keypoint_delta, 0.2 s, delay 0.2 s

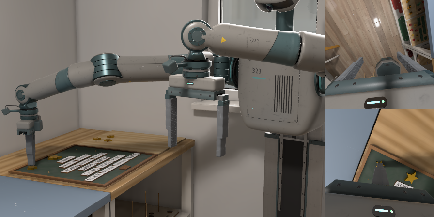R -494 533 1825, 0 100 0, 11 0 99, 0. L 77 300 1153, 0 100 0, -78 0 62, 128. Camera 572, 0 18 98, 100 0 0

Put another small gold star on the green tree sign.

R504497509494500460505500539 L499501500500499501500499500
